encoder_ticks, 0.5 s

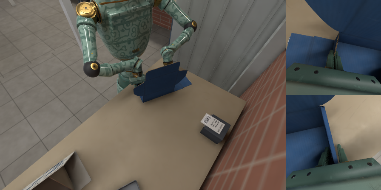R joints 64 26 -107 111 66 -108 142, 373 -123 27, 36 -21 -91, -20 -97 14, 26. L joints 55 35 -89 110 49 -85 98, 443 111 55, 48 -9 -87, -18 -98 0, 2. Torso joints 387. Base. Camera 916 -412 836, -50 30 -81, 54 84 -2
2779,2345,830,3311,2801,821,3664,26,2679,2452,1041,3304,2604,1081,3164,2,387,0,0,2048

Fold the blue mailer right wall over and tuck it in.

2766,2338,817,3285,2788,817,3671,24,2679,2451,1043,3302,2605,1076,3170,0,387,0,0,2048
